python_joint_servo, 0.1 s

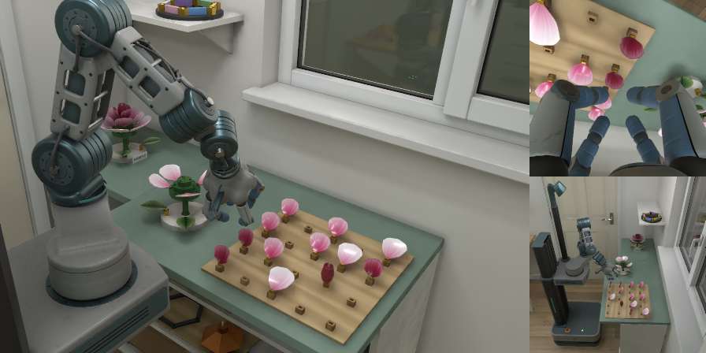R joints -58 125 9 133 -34 33 -112, 407 -49 163, 44 17 -88, 33 88 34, 39, tips 0 -29 157, 29 0 157, 0 29 157, -29 0 157. Torso joints 578. Base. Camera -369 -664 771, 73 51 -47, 59 -81 4
arm.servo_j([-1.020, 2.189, 0.151, 2.314, -0.596, 0.572, -1.959])
arm.gripper.move(0.039)
arm.move_thumb(0.000, -0.029, 0.157)
arm.move_index(0.029, 0.000, 0.157)
arm.move_middle(0.000, 0.029, 0.157)
arm.move_ring(-0.029, 0.000, 0.157)
torso.move(0.578)
base.move(0.000, 0.000, 0.000)

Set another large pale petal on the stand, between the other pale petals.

arm.servo_j([-0.930, 2.231, 0.204, 2.300, -0.544, 0.506, -1.930])
arm.gripper.move(0.040)
arm.move_thumb(0.000, -0.030, 0.158)
arm.move_index(0.030, 0.000, 0.158)
arm.move_middle(0.000, 0.029, 0.158)
arm.move_ring(-0.030, 0.000, 0.157)
